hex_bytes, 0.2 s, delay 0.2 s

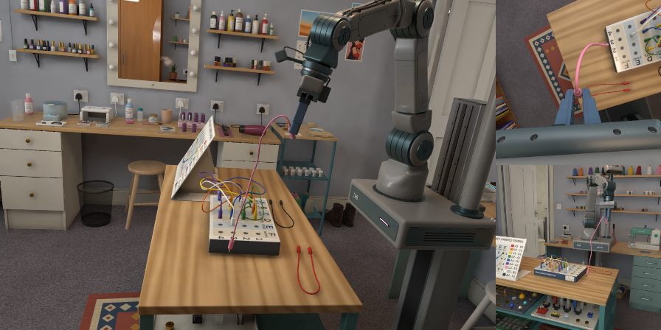R 126 173 892, -23 97 -5, 13 8 99, 11. Base. Camera 1393, 3 29 96, 100 -9 0

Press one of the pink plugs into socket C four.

81377E81272784AB0FFFE800800800
